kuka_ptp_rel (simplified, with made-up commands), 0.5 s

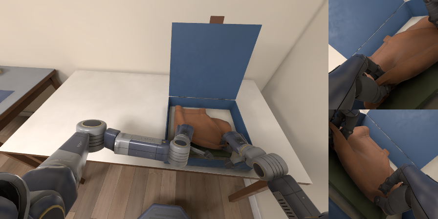R joints 107 44 -116 117 30 -42 8, 436 -248 854, 26 3 -97, 94 24 26, 2, tips 19 34 124, 21 51 126, 8 50 126, -13 47 121, -28 87 110. L joints 10 57 -102 97 3 -78 86, 457 -74 854, 26 -4 -97, -94 24 -26, 3, tips 17 -38 124, 21 -57 126, 5 -55 126, -13 -51 123, -28 -50 109. Torso joints 584. Base. Head 5 48. Camera 111 6 1443, 66 6 -75, 9 -100 0

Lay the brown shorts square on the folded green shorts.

R: PTP_REL {A1 -0.09, A2 3.96, A3 -3.19, A4 0.57, A5 -2.33, A6 3.24, A7 5.21}
R: GRIP(0.0)
L: PTP_REL {A1 -0.12, A2 -0.74, A3 -0.76, A4 0.57, A5 -0.95, A6 -0.79, A7 0.78}
L: GRIP(0.0)
